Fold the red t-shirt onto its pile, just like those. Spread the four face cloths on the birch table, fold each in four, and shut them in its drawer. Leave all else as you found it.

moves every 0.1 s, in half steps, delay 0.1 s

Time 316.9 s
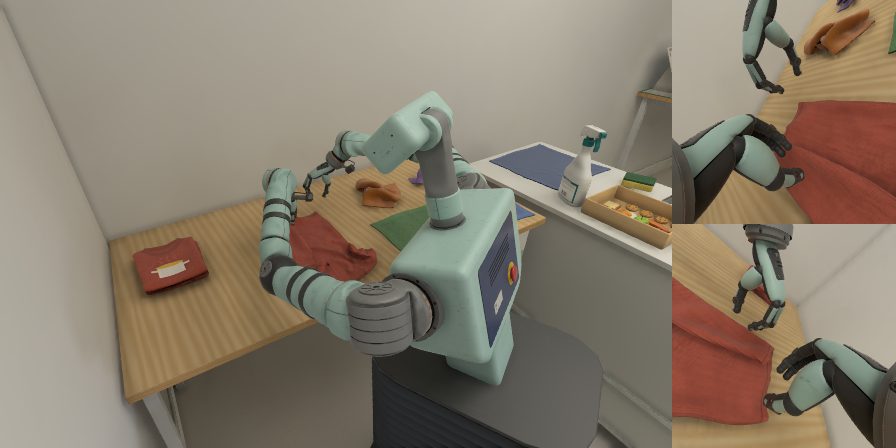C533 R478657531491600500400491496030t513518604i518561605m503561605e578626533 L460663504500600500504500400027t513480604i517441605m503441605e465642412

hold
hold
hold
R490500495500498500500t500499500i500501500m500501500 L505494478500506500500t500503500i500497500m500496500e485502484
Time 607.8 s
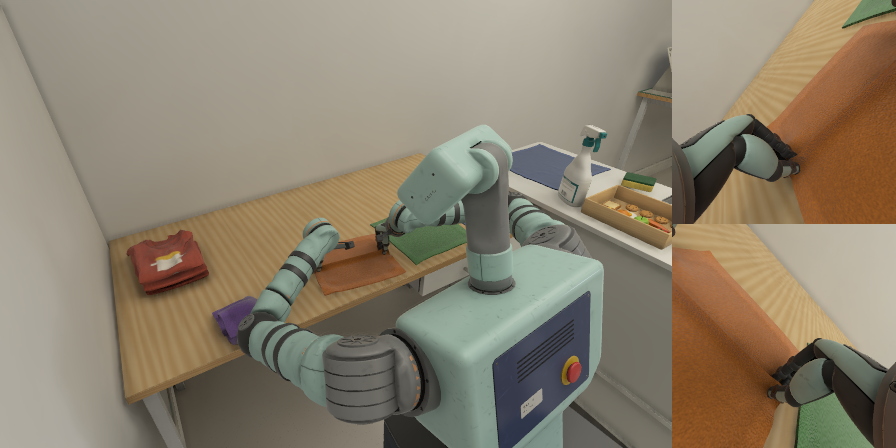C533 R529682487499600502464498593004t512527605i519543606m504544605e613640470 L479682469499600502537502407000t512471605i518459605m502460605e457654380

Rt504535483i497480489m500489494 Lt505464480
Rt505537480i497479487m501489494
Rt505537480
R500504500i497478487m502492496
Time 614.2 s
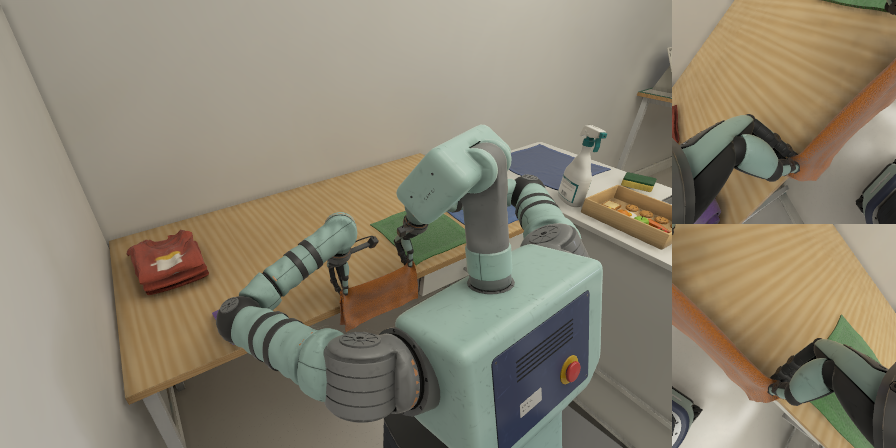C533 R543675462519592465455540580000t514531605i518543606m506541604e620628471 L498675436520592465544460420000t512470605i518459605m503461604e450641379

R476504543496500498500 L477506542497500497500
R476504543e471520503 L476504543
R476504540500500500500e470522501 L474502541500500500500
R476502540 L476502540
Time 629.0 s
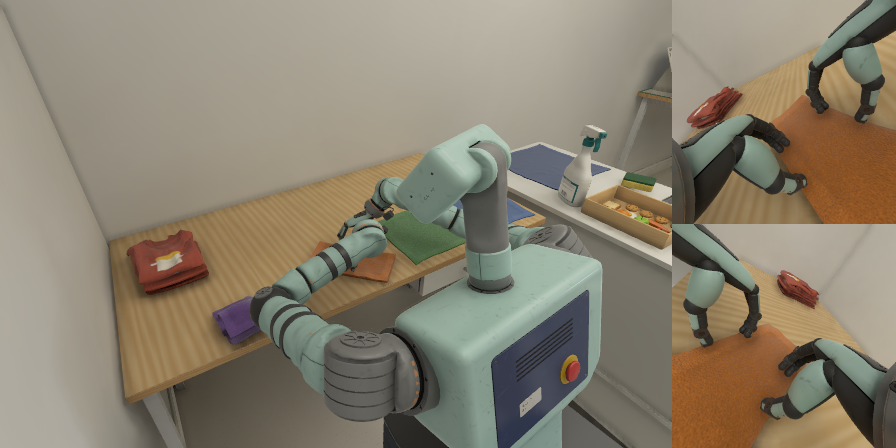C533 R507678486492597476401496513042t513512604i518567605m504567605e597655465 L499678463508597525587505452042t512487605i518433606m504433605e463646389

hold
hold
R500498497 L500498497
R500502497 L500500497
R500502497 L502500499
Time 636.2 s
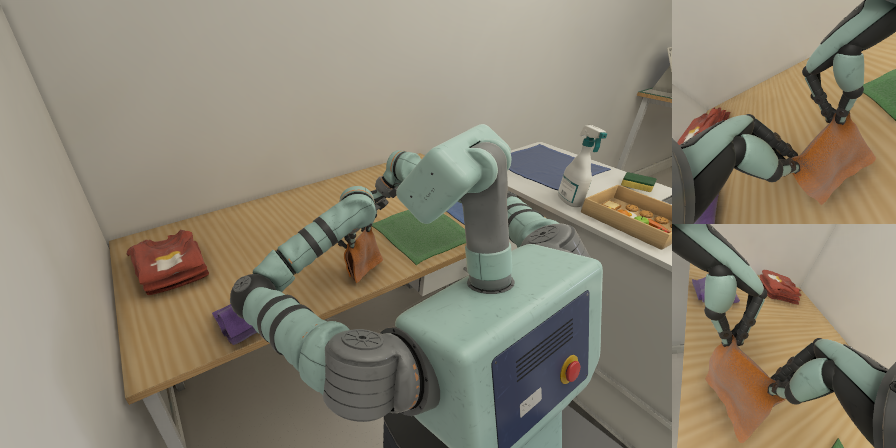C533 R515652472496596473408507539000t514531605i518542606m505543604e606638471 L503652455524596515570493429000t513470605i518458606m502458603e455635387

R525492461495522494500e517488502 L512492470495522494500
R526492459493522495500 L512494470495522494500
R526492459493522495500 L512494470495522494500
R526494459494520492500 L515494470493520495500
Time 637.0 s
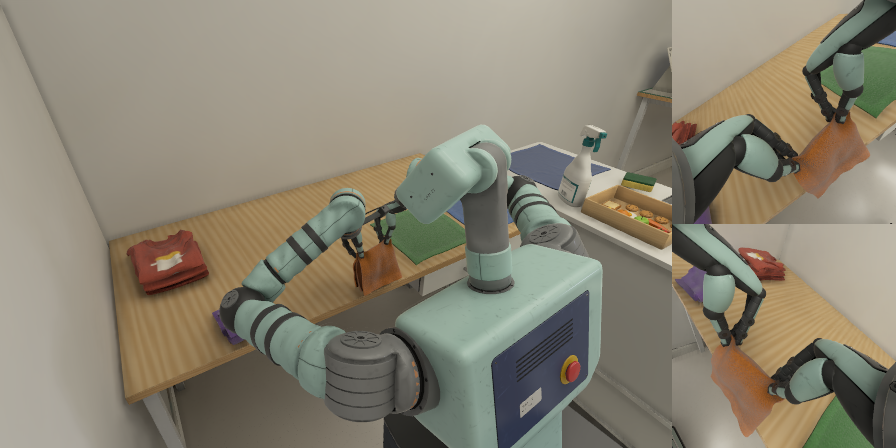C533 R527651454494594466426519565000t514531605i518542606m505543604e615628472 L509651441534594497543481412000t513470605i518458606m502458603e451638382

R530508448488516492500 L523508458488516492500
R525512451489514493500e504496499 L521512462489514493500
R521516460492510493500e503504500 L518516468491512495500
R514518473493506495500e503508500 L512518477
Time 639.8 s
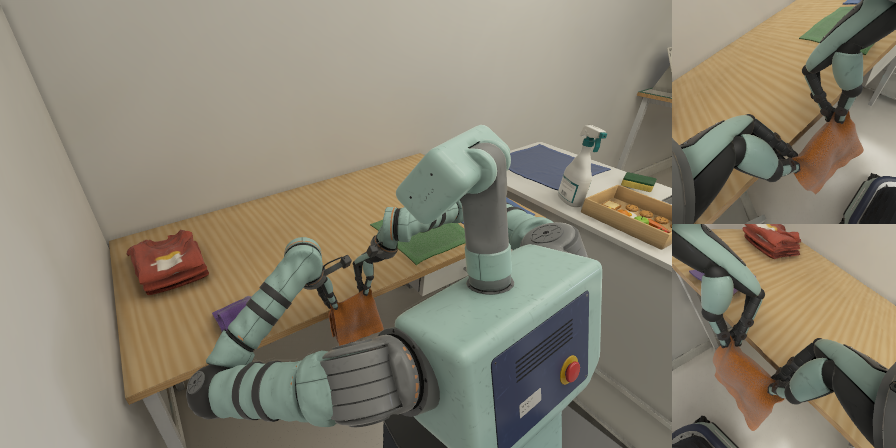C533 R510669427495590457438531572000t514531605i518542606m505543604e589636470 L491669416539590483529470409000t513470605i518458605m502459603e441656351

R450498473 L450500473e490502449
R444500476 L444500476e494504448
R440504479497500500500 L438504478497500500500e496504454
R443508490496500498500 L443508490496500498500e499506470
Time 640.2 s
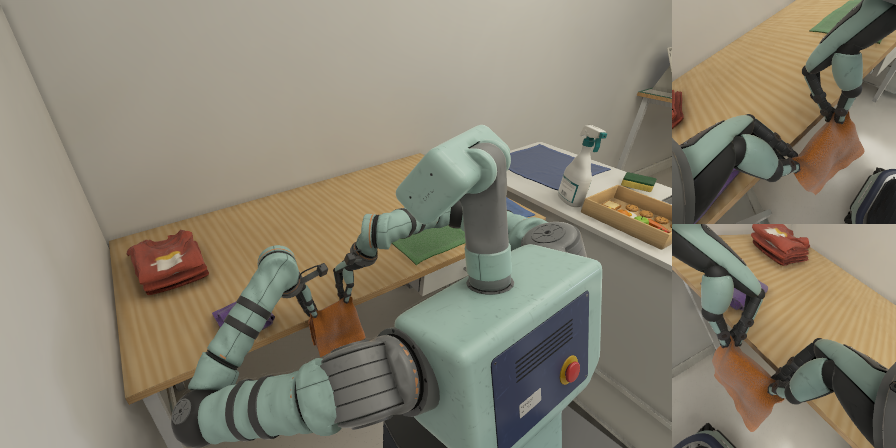C533 R497670421496590457438531572000t514531605i518542606m505543604e576636466 L478670411540590482529470409000t513470605i518458605m502459603e438656339

R451510503496500498500 L450510505495500497500e502506490
R460512524494500499500 L460512524493500498500e505506516
R467514539494502499500 L469514538493500498500e508508535
R471514550493502498500 L471514550494500499500e509506546
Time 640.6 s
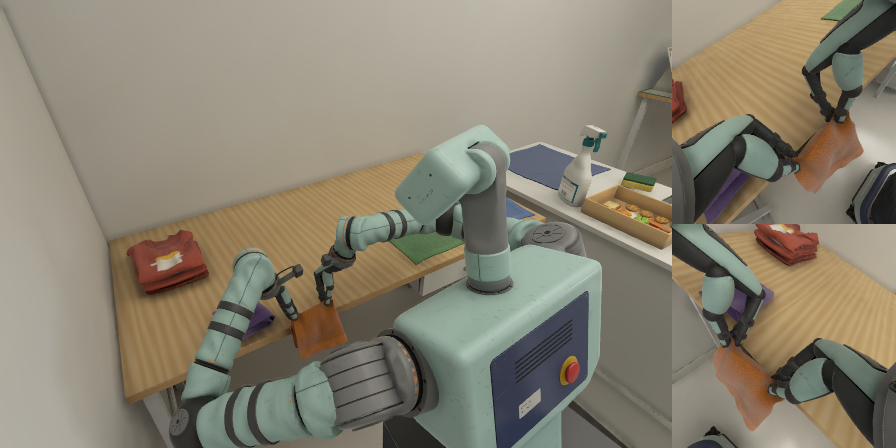C533 R486673424498589454439536571000t514531605i518542606m505543604e568639462 L467673413542588478528465411000t513470605i518458605m502458603e439657336

R472512554493500498500 L470512552494500499500e510504554
R473508553494500499500 L472508551493500498500
R473506550496500498500 L475504551495500497500
R474502547496500498500 L475502549496500498500
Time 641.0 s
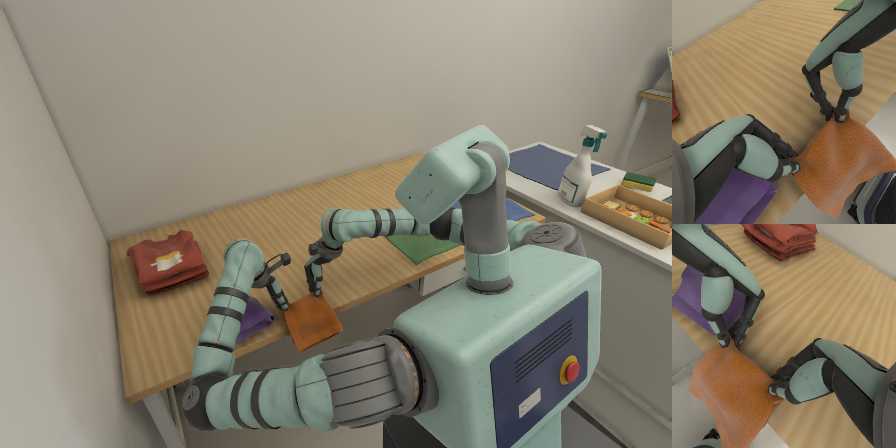C533 R479676436500586449440541569000t514531605i518542606m505543604e566641460 L460676425544586473526459413000t513470605i518458605m502458603e440657346

R478502546496502498500 L477502544
R478502543 L478502543
R480500542 L478500543e519498546
R480498539501500502500 L481498541e519498546
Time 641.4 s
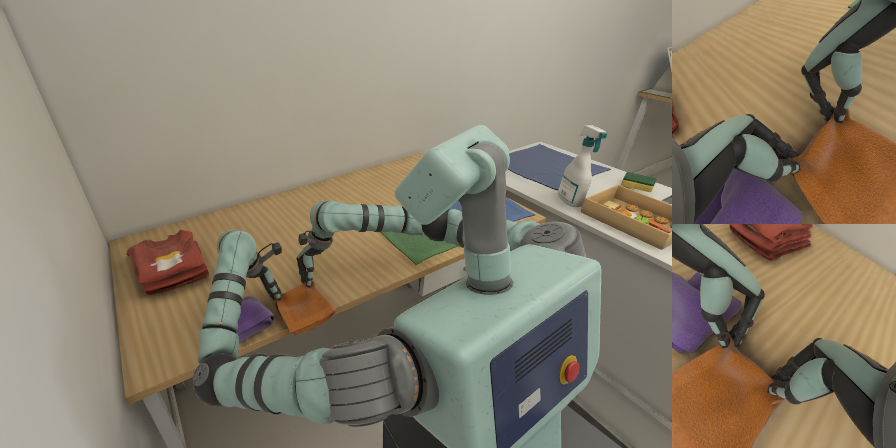C533 R473677446501585447441544568000t514531605i518542606m505543604e562640458 L455677435545585472526457413000t513470605i518458605m502458603e442655356

R481500536 L483498537e517494543
R484500534 L484500534
R484498531 L484498531
R486498527 L486498527
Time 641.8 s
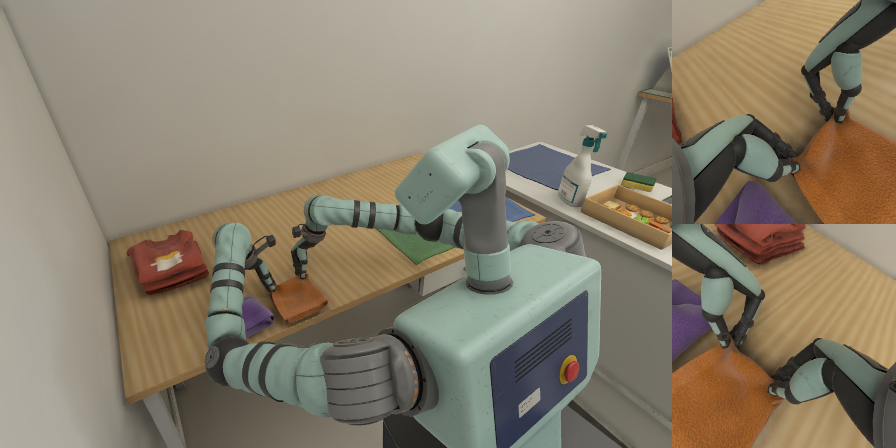C533 R469678454501585447441543568000t514531605i518542606m505543604e558639455 L450678444545585472526457413000t513470605i518458605m502458603e446654365

R490496523 L489498522
R497496513 L496496514
hold
L503496497
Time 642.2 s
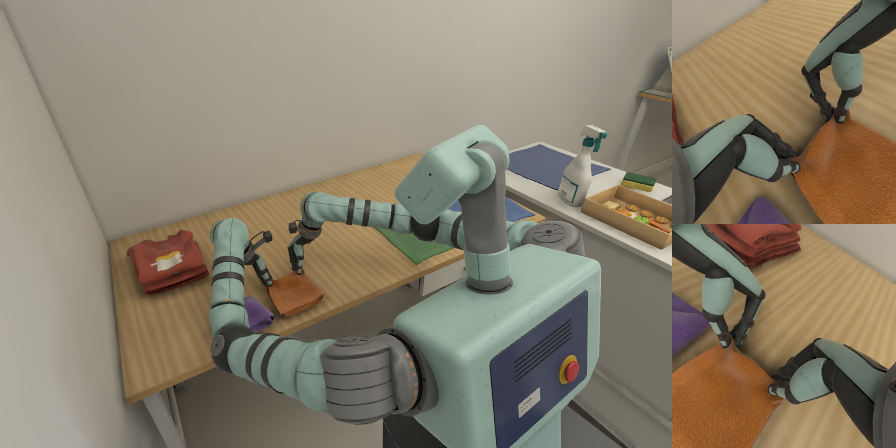C533 R466678458501585447441543568000t514531605i518542606m505543604e554637453 L448678448545585472526458413000t513470605i518458605m502458603e447652370

hold
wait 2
L504496499
R504496499
hold
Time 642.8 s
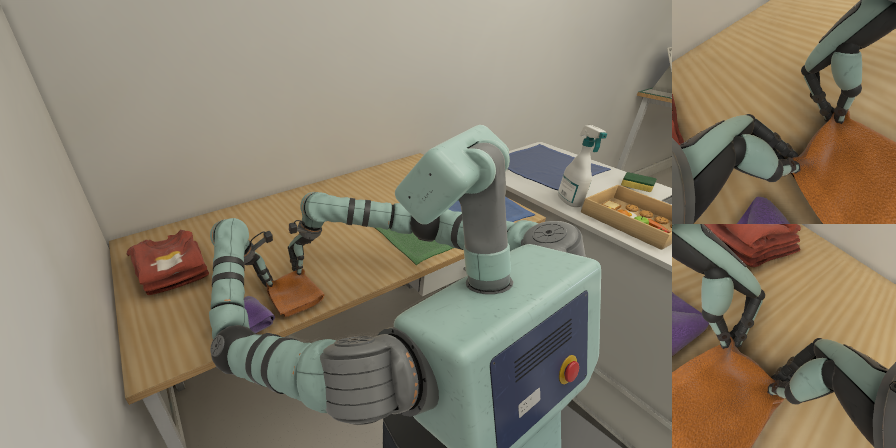C533 R467678459501585447441543568000t514531605i518542606m505543604e554637453 L448678448545585472526458413000t513470605i518458605m502458603e447652370

L503496500
hold
hold
R503496500t503533482i497477488m499493496 L502494499t504466482i496522487m502506496
R504494502t501518492i499491495m499503499 Lt502481492i499507496m502497500
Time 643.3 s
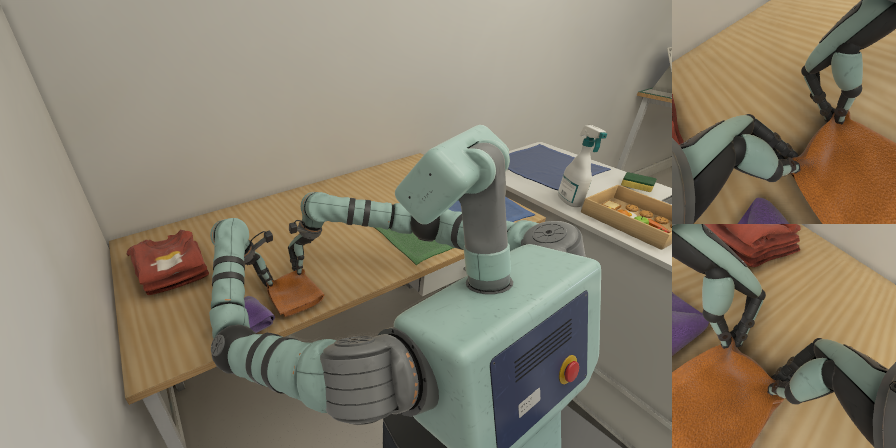C533 R467678459501585447441543568000t514531605i518542606m505543604e554637453 L448678448545585472526458413000t513470605i518458605m502458603e448652370

R504492502t499494499i500512500m499516501 L500494500t500504499i500487500m501484502
Rt499482499i499521500m500521501 L501492502t500517500i500479501m500482502
R503494500t498479499i499520499m500518501 L501492502t500520500i499481500m500484501
R503492503t499483500i499517499m500511500 Li499484499m500487500
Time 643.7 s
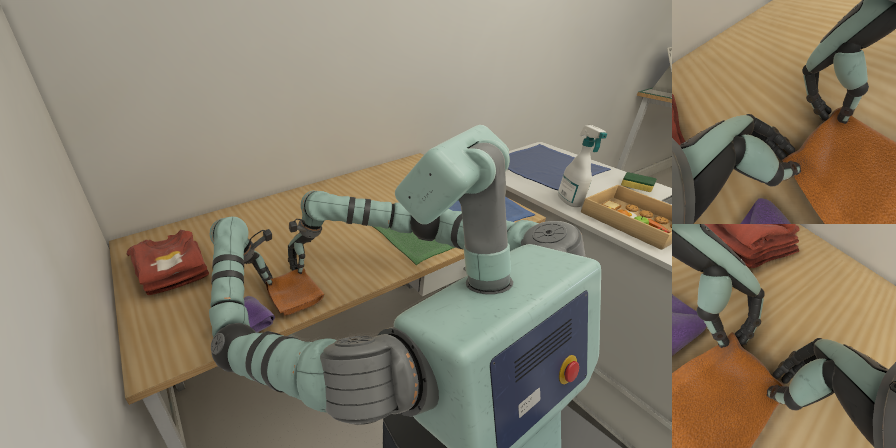C533 R467677459501585447441543568021t513523604i518555606m503559605e554637453 L447677448545585472526458413021t513477605i519444606m503443605e448651370

Rt500493500i500507499 L502492499t500507500i499493499m501493500
R503494500t500499500i500502500m500502500 L500492500t500501500
R503492500 L501492502m500499500
L501492502i500501500
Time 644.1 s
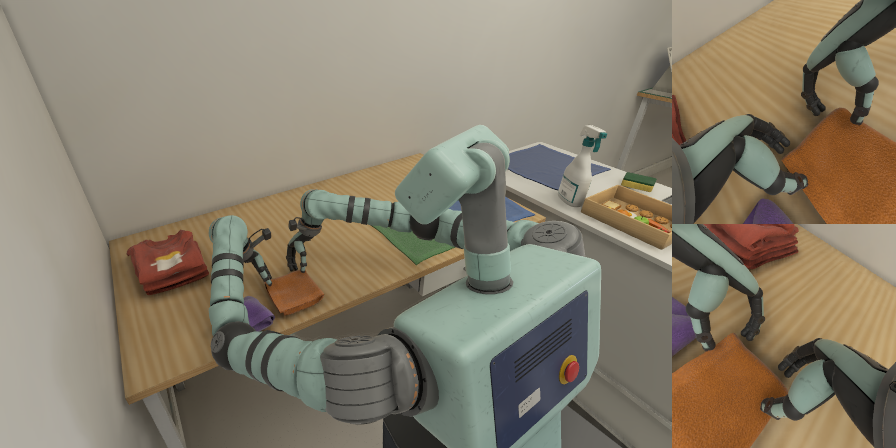C533 R466676460501585447441543568041t513512604i518566605m503566605e554636453 L447676449545585472526458413041t513488605i518434605m504435605e447650371

hold
R504496499
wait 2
R503488503t500497500i500503500m500503500 L498484501
R503480507 L494472502
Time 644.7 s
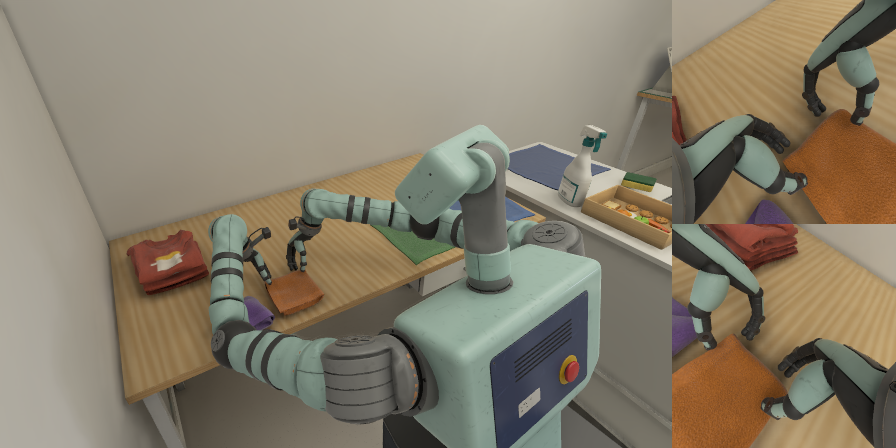C533 R466676460501585447441543568041t513512604i518566605m503566605e554636453 L447676449545585472526458413040t513487605i518435605m503434605e448650371

R506476508 L491468502
R508474509 L490468500
R509472508 L491472495
R512472506 L491476489501500502500
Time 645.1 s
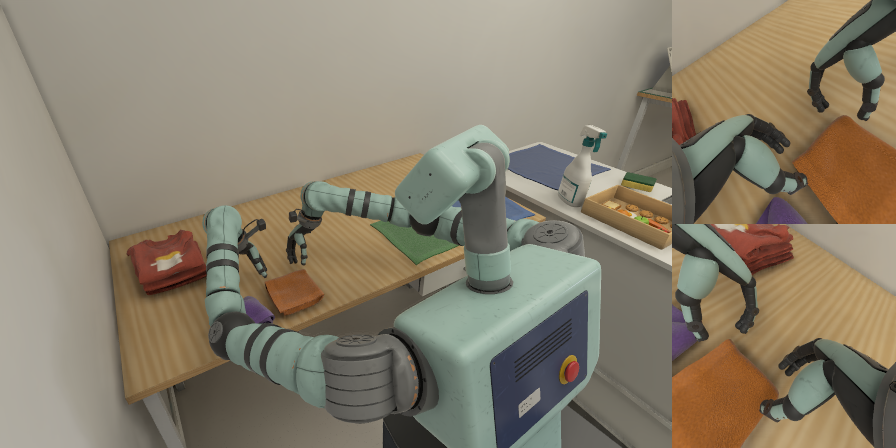C533 R467671463501585447441543568046t512510604i518568605m503569605e554633453 L444670450545585472526458413040t513487605i518435605m503434605e447646373

R515472506503500503500 L492478483504500505500
R519474505504500505500 L490478478508500507500
R525474503508498507500 L490478472512500511500
R528474503510498510500 L489478468513500513500
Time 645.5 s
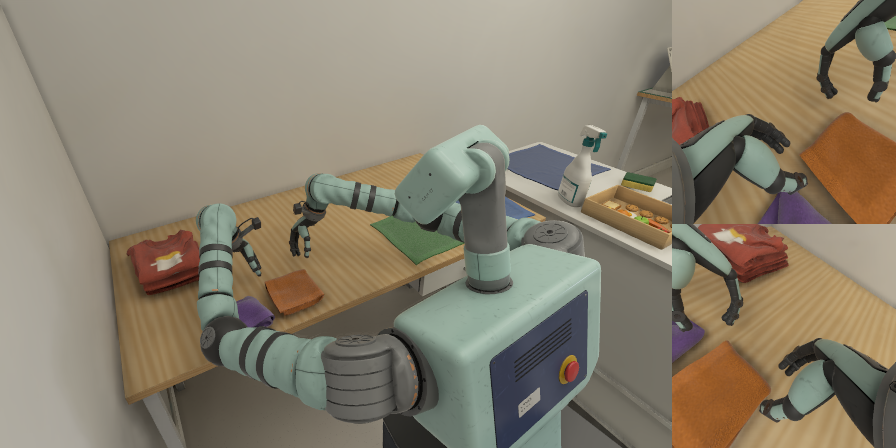C533 R470666464499586449439540569046t513510604i518568605m503569605e557632456 L441666446541588476528463411040t513487605i518435605m503434605e444645369

R531474503510498512500 L491480464514498514500
R532474502511498514500 L491482461518498516500e489526455
R534474501513498513500 L492484458519500518500
R536474499513498513500 L492486455518498519500
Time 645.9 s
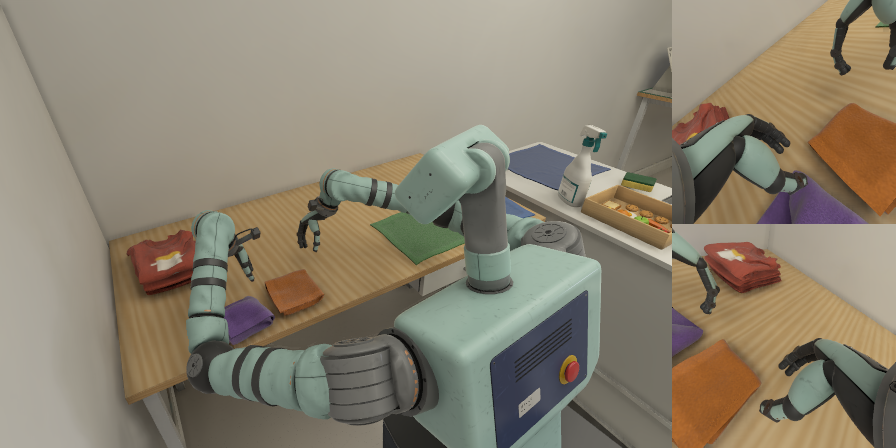C533 R476661465491590458435527571046t513510604i518568605m503569605e567634463 L438662438530595489532479408040t513487605i518435605m503434605e440649358

R534474501511498514500 L492488455518496519500
R532472502509498514500 L495490455518498519500
R530472502506498511500 L496494457515498519500
R527470501503496510500 L496496460513496516500
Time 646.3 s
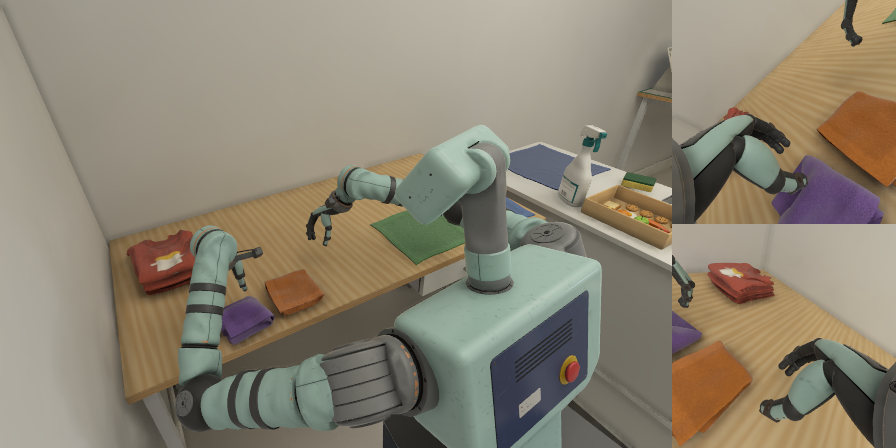C533 R483655466482592465432514572046t513510604i518568605m503569605e577635467 L436660429515599503536497407040t513487605i518435605m503434605e438655344

R525472503502496512500 L497498461513496513500e510530458
R524472501500498513500 L500502462513498513500
R524472501499498514500 L501504463511496514500
R524472501496496514500 L501506463511496514500
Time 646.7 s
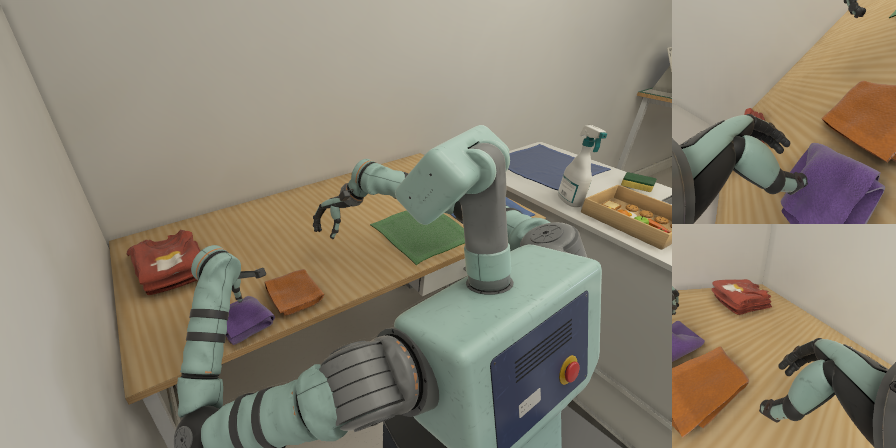C533 R488649466473590466429506571046t513510604i518568605m503569605e586636470 L434661420503599515539513409040t513487605i518435605m503434605e441662330

R523472500494496512500 L504508463513496513500
R520474499494498512500 L504508466512496511500
R517476499494498512500 L502508468509496511500
R517478502495498509500 L503508469508498509500
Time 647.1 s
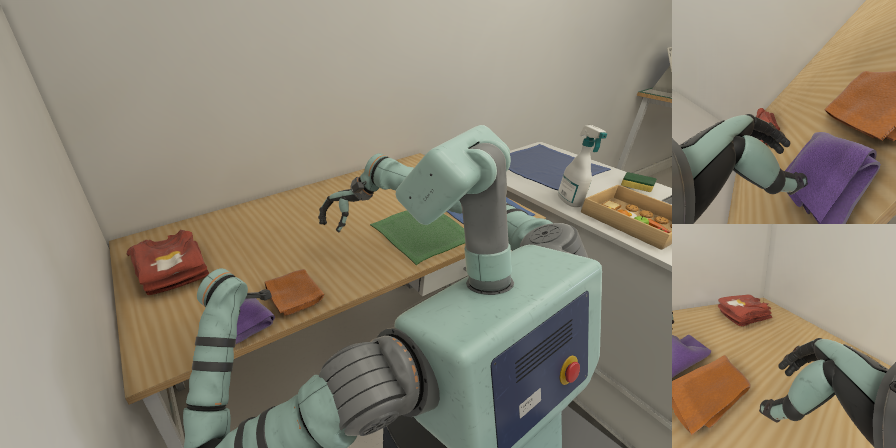C533 R492644466466586462428502569046t513510604i518568605m503569605e591637470 L434663413494597523540523411040t513487605i518435605m503434605e445667323

R516480500495496509500 L504508473506498508500
R513484500496496508500 L502506477506496508500
R507490499 L503502487
R503494497498500501500 L502500496501500502500
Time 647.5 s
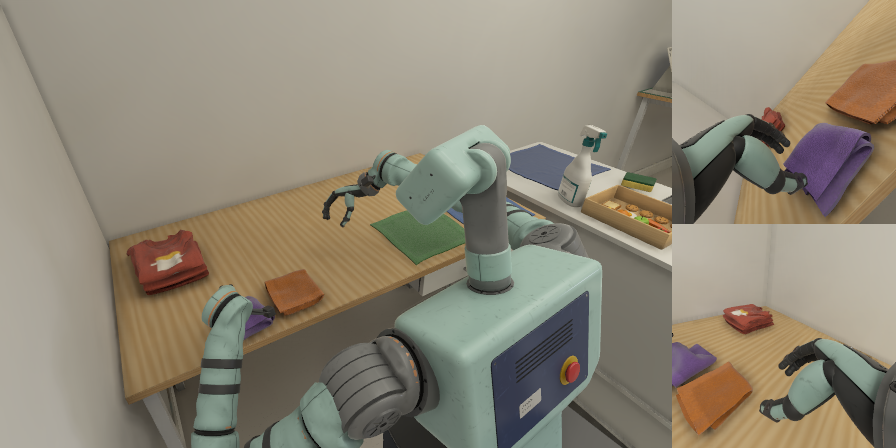C533 R494640466461582459426499567046t513510604i518568605m503569605e595638471 L434665408488595528540531414040t513487605i518435605m503434605e450672314

L502498499
hold
L503496500t500497500i500503500m500503500
L497494505495498497500t500495500i500505500m500505500e491494520
L490492510488496494500i500505500m500505500
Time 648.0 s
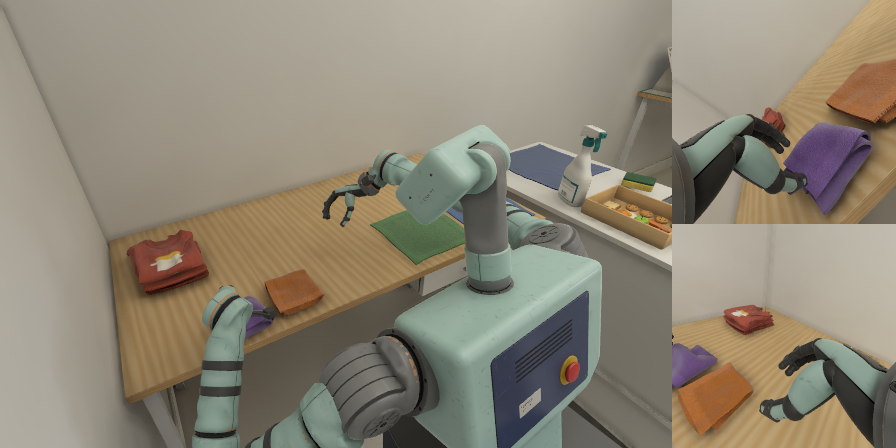C533 R494640466461582458426500568046t513510604i518568605m503569605e595638471 L434665408488595528540531413039t513487605i518435605m503435605e450672314

L487490516485494494500t499495500i500505500m500505500
L484490518484492493500t499496500i500504500m500504500
L482490519484492493500t500496499m500502499
L482490522482492491500t501486497i500509498m500505499
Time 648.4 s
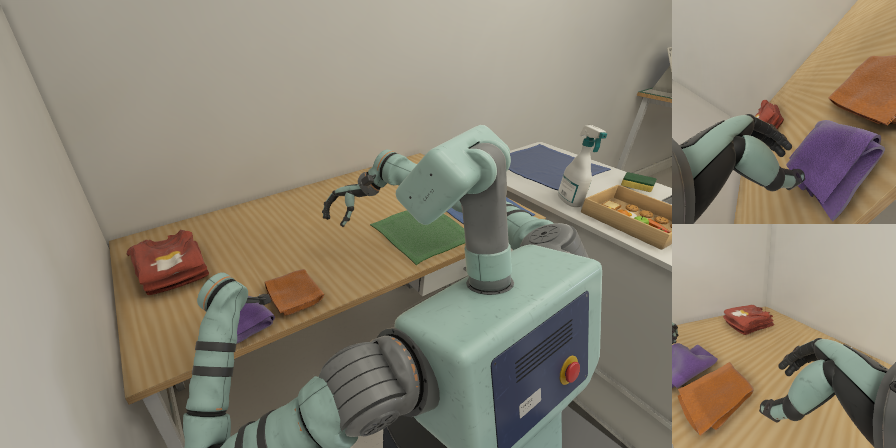C533 R494640466461582458426500568046t513510604i518568605m503569605e595638471 L431665411492598517545519413028t513481605i518441605m503441605e444666321

L479490525481492489500t500497500i500502500m500501500
L477492526481492489500t501490497i500507498m500504499
L477494526481490489500t499506502i500496501m500499501
L477496526481490489500t500505501
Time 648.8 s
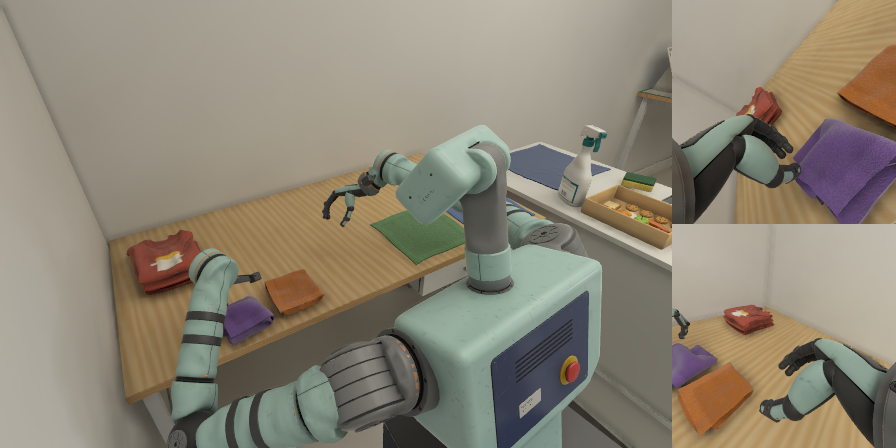C533 R494640466461582458426500568046t513510604i518568605m503569605e595638471 L426664416499600502551502414016t513474603i518446605m503444605e438658331

L474506531480490488500m500498501e498480564
L474516534481490487500
L478526530484492490500i500499500
L485532523489494493500t500501500
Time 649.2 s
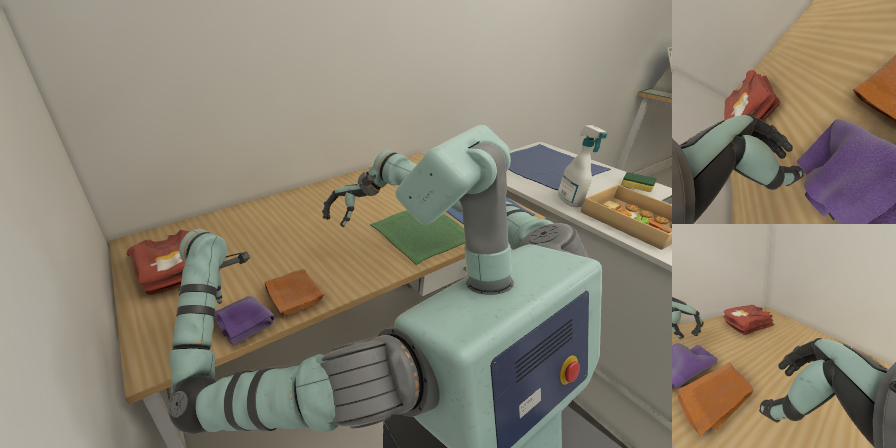C533 R494640466461582458426500568046t513510604i518568605m503569605e595638471 L420666423510599487557484420023t513478604i518443605m503443605e437652344

L493534508495496497500
L500534497
L503534495
L505532496
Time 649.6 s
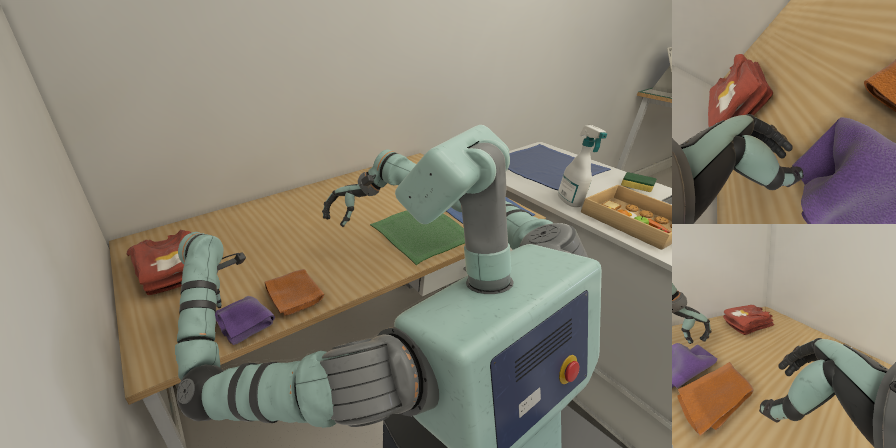C533 R494640466461582458426500568046t513510604i518568605m503569605e596638471 L418674425514597482559477423024t513479604i518443605m503443605e439653347

L505528496
L503522497
L502510499
L503500497
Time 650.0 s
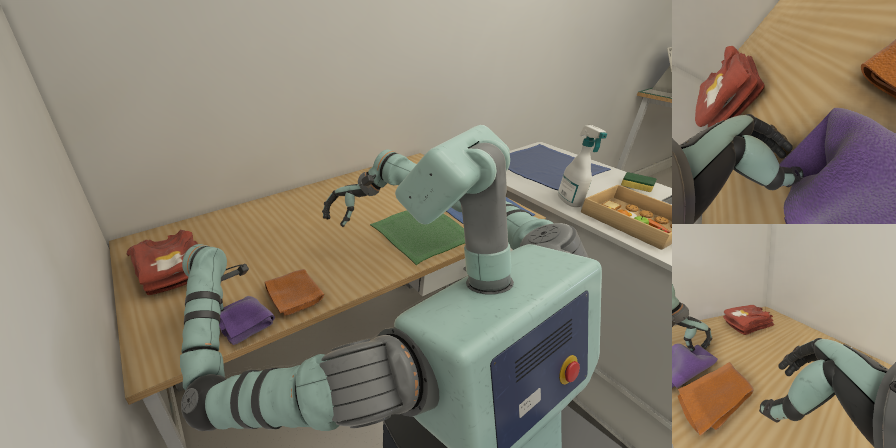C533 R494640466461582458426500568046t513510604i518568605m503569605e596638471 L418681425514597482559477423024t513479604i518442605m503443605e440657346

hold
hold
L503496497504500502500t500497500i500502500m500503500
L503498495508500507500t500495500i500505500m500505500
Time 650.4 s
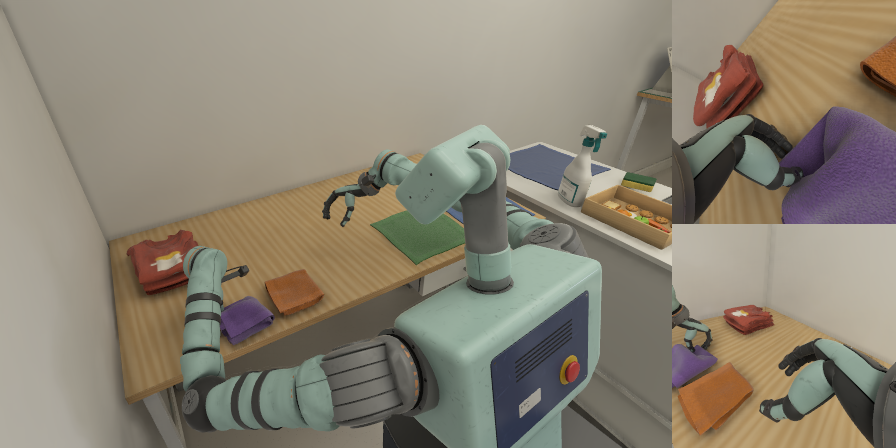C533 R494640466461582458426500568046t513510604i518568605m503569605e596638471 L418681425514597482559477422024t513479604i518443605m503443605e440657346

L503498495509500508500m500505500
L503498495508500507500t500496500i500505500m500506500
L505498496505500503500t500496500i500505500m500506500
L503498497t500496500i500505500m500506500
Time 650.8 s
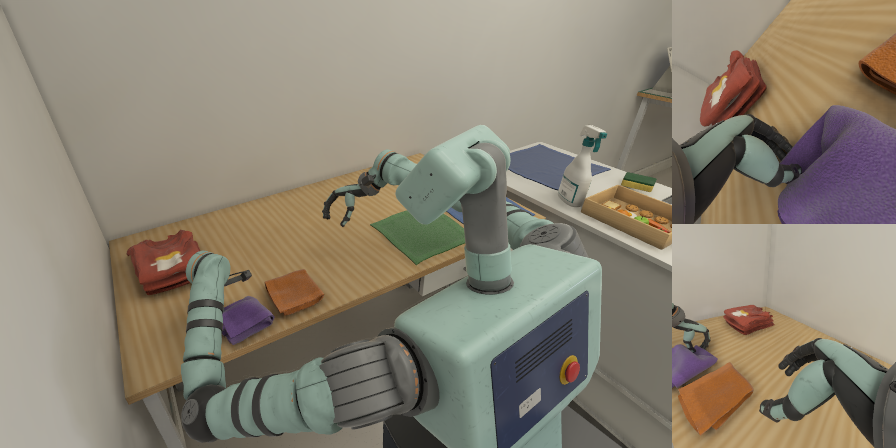C533 R494640466461582458426500568046t513510604i518568605m503569605e596638471 L419682424509599488560485421015t513475605i518447605m503448606e441660342

Lt500495500i500505500m500506500
Lt500494500i500506500m500506500
Lt500494499i500506499m500507499
Lt500492499i500507499m500507499
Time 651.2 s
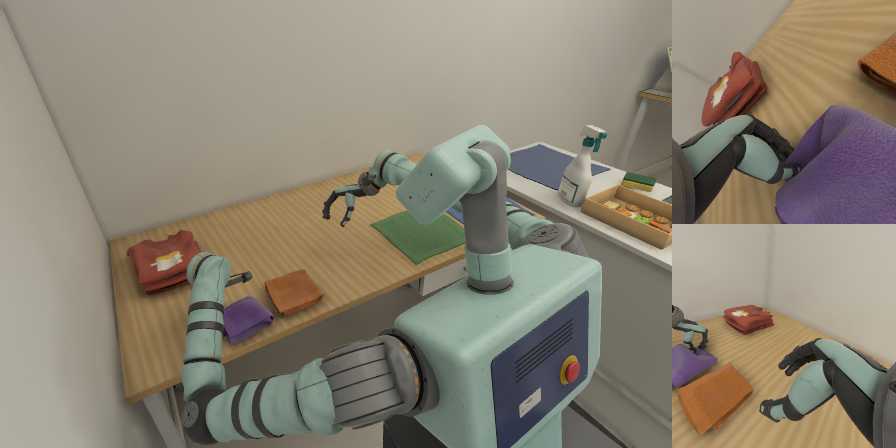C533 R494640466461582458426500568046t513510604i518568605m503569605e595638471 L419682424509599489560486421008t513473605i518452606m503454606e441660341

Lt500497499i500507499m500508499
Li500506499
Li500507498
Lt501482494i499509496m501507495
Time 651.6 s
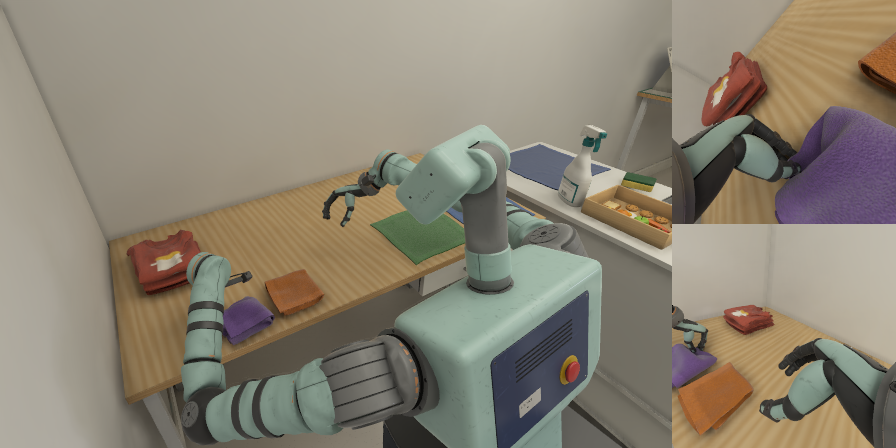C533 R494640466461582458426500568046t513510604i518568605m503569605e595638471 L419682424509599489560486421004t513473606i518456606m503458607e441660341

Lt503469487i498516492m502510493
Lt505460479i497522487m502513491
Lt504462480
hold
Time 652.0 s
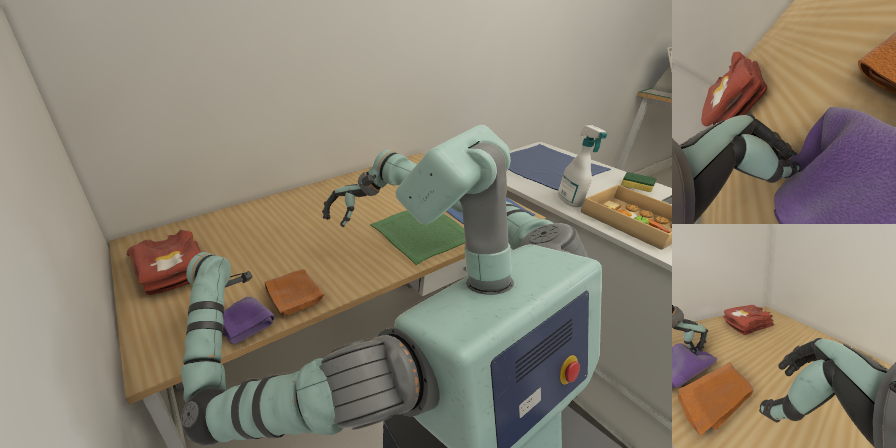C533 R494640466461582458426500568046t513510604i518568605m503569605e595638471 L419682424509599489560486421000t513471605i517458605m502460606e441660341

hold
L502488499501500502500
L500478497503500503500
L499472496503498503500
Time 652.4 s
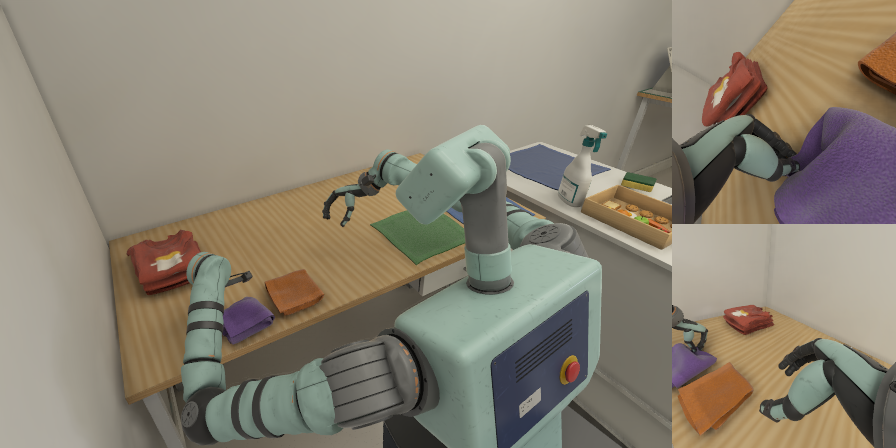C533 R494640466461582458426500568046t513510604i518568605m503569605e595638471 L419681424508599489560486421000t513470605i517458605m503460606e440660341

L499468496504498502500
L497466497505500503500
L497464497507500505500
L499462496508500504500e498496501
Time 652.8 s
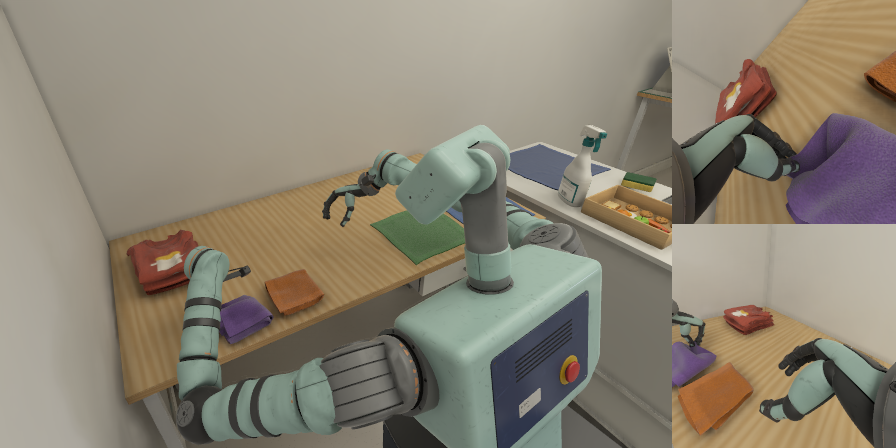C533 R494640466461582458426500568046t513510604i518568605m503569605e596638471 L418675424506599492561490421000t513470605i517458605m504460606e439657341

L499462496508502501500e498496501
L498464494508504501500e497494500
L496466495510504500500
L496472495509502498500
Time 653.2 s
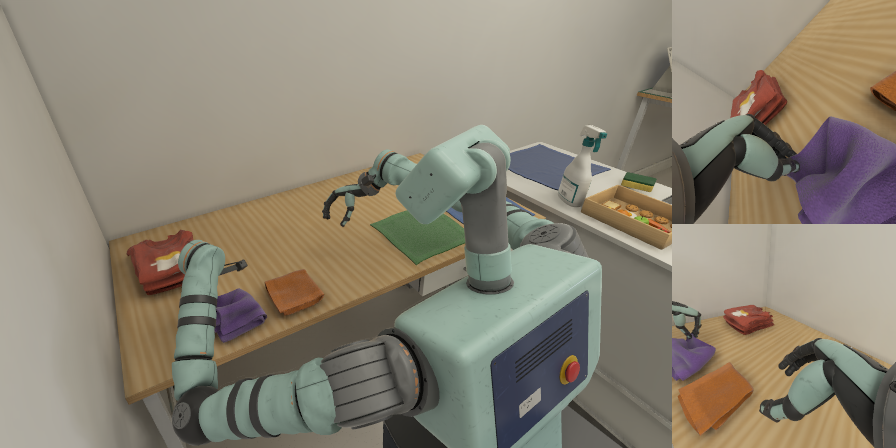C533 R494640466461582458426500568046t513510604i518568605m503569605e596638471 L417667423504600498560496420000t513470605i517457605m504460606e438656339

L498476494509502498500
L500484497
hold
hold
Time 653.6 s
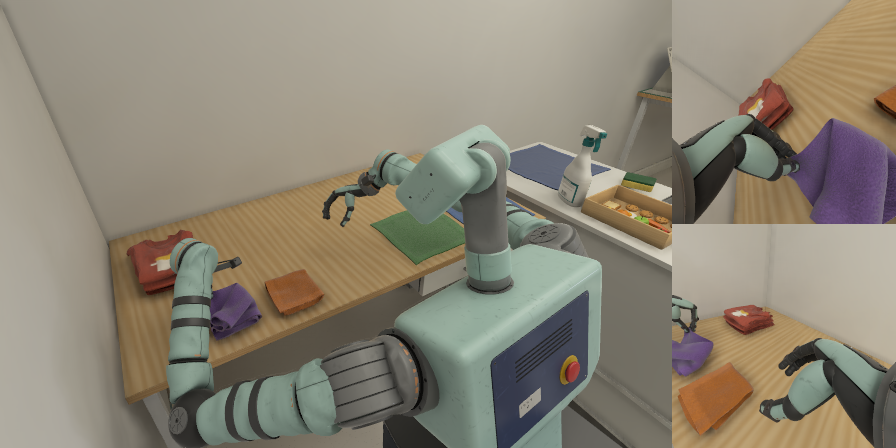C533 R494640466461582458426500568046t513510604i518568605m503569605e596638471 L416663423506600504558500419000t513469605i517457605m504460606e438655338

hold
L500482497501502502500
L496466495504502502500
L495456497505504503500
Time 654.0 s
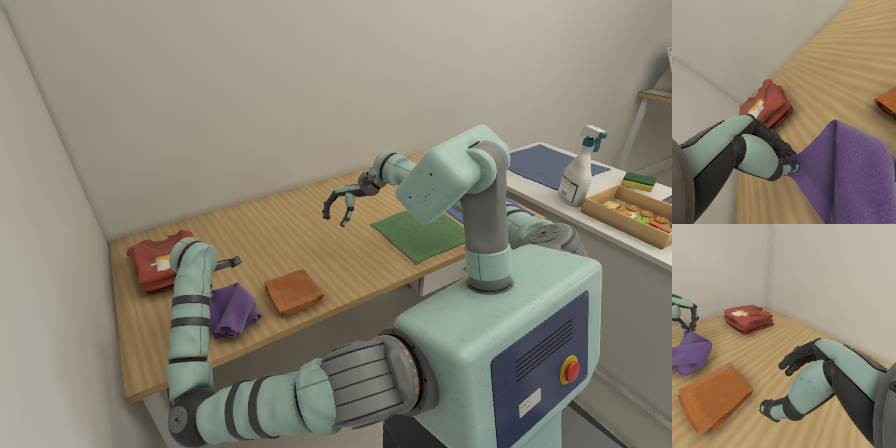C533 R494640466461582458426500568046t513510604i518568605m503569605e596638471 L416662423505600504558501418000t513469605i517457605m504460606e437655338

L495452497505504503500
L496448498505504503500
L499444498507504505500
L499440498507504505500e493480513
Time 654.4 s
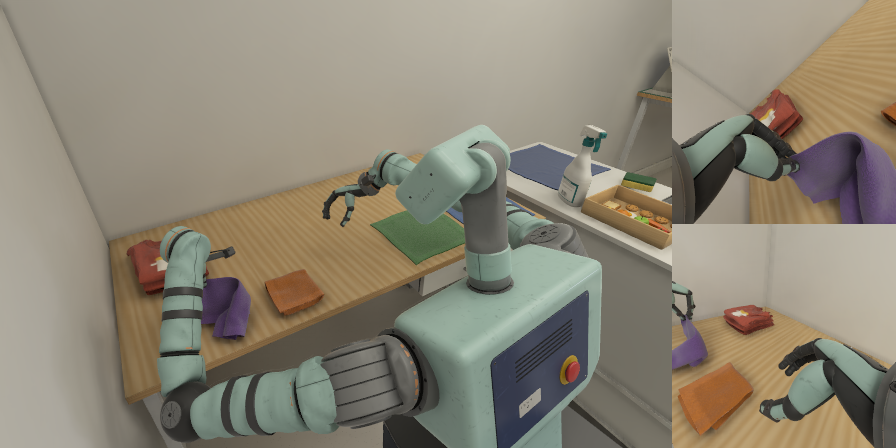C533 R494640466461582458426500568046t513510604i518568605m503569605e596638471 L414652422503600508555505417000t513469605i517457605m504460606e435650338

L500438497507504505500e494480515
L502436499509504505500e494476512
R503496500 L503432497509504505500e494474512
L509428498509504508500
